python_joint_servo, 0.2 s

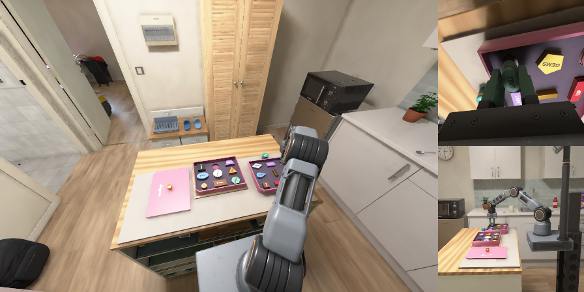R joints 40 50 70 0 61 54, 497 -368 963, -1 0 -100, -100 7 1, 25. Torso joints 546. Base. Camera 21 146 1581, 73 -18 -66, -24 -97 0
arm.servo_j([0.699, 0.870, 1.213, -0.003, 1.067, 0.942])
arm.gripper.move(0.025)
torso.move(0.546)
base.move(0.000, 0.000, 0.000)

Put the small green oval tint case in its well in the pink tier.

arm.servo_j([0.699, 0.898, 1.216, -0.003, 1.035, 0.942])
arm.gripper.move(0.015)
